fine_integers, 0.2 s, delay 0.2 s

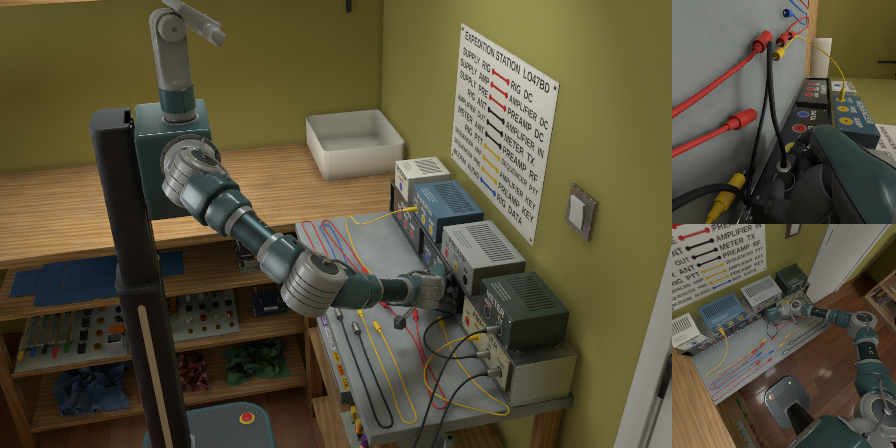R 643 -188 38, 76 13 -64, -13 99 4, 8, tips 23 30 107, 18 62 107, 6 45 62, -10 43 56, -22 42 51. Base. Camera 70 -1412 1031, 19 84 -51, 97 -23 -1
64288,-18815,3792,-1306,22655,1152,846,2272,3003,10651,1814,6165,10723,631,4532,6236,-1004,4276,5564,-2162,4194,5073,0,0,0

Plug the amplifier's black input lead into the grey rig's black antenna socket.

62752,-19013,5219,-1067,22767,1133,1041,1973,2892,10652,1712,6420,10729,631,4432,6736,-1004,4176,5964,-2166,3994,5578,-3,1,1
